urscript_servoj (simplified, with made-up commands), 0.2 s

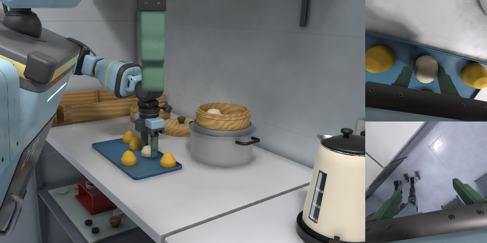R joints 20 125 38 106 -46 106 -144, 342 -362 412, 0 0 -100, 0 -100 0, 110. L joints 108 89 -100 125 80 -77 67, 344 429 21, 0 0 -100, 50 -87 0, 49. Torso joints 429. Base. Camera 336 -792 477, 9 96 -28, 100 -9 2
right: servoj([0.3541, 2.1795, 0.6588, 1.8518, -0.7988, 1.8457, -2.5161])
right: rq_move(0)
left: servoj([1.8798, 1.5599, -1.7456, 2.1853, 1.4014, -1.3407, 1.1642])
left: rq_move(142)
set_torso([0.429])
set_base([0.000, 0.000, 0.0000])

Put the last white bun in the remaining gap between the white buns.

left: rq_move(147)
